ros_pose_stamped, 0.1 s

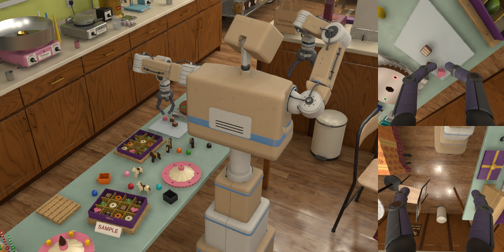R 385 -139 426, 0 0 -100, 0 100 0, 126, tips 0 -74 146, 0 74 147. L 248 582 101, 0 -1 -100, -71 70 0, 16, tips 0 17 146, 0 -16 147. Base. Camera -1415 -617 1298, 71 45 -54, 52 -85 -3
right_pose: {position: {x: 0.3851, y: -0.1391, z: 0.4264}, orientation: {x: 0.000, y: -1.000, z: 0.001, w: 0.000}}
right_gripper: {position: 0.1261}
right_thumb: {thumb_x: 0.0000, thumb_y: -0.0744, thumb_z: 0.1461}
right_index: {index_x: 0.0000, index_y: 0.0736, index_z: 0.1467}
left_pose: {position: {x: 0.2477, y: 0.5824, z: 0.1006}, orientation: {x: 0.387, y: -0.922, z: 0.002, w: 0.003}}
left_gripper: {position: 0.0163}
left_thumb: {thumb_x: 0.0000, thumb_y: 0.0167, thumb_z: 0.1460}
left_index: {index_x: 0.0000, index_y: -0.0162, index_z: 0.1465}
base: {forward: 0.0000, left: 0.0000, turn_left: 0.000}

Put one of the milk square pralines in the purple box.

right_pose: {position: {x: 0.3855, y: -0.1393, z: 0.4262}, orientation: {x: 0.000, y: -1.000, z: 0.000, w: 0.000}}
left_pose: {position: {x: 0.2967, y: 0.5818, z: 0.0840}, orientation: {x: 0.280, y: -0.960, z: 0.001, w: 0.002}}
left_gripper: {position: 0.0161}
left_thumb: {thumb_x: 0.0000, thumb_y: 0.0162, thumb_z: 0.1459}
left_index: {index_x: 0.0000, index_y: -0.0163, index_z: 0.1465}
base: {forward: 0.0002, left: 0.0000, turn_left: 0.000}
